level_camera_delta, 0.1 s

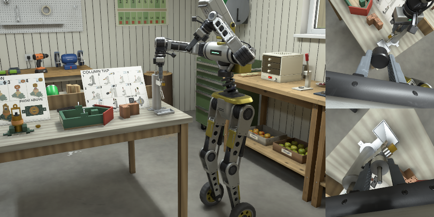R -17 345 2005, 0 100 0, -6 0 -100, 35. L 151 155 1843, -62 75 23, 35 0 94, 33. Base. Camera 580, 0 27 96, 100 1 0

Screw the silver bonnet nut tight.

R501500499500554500465 L500500500500500500490 B500500500
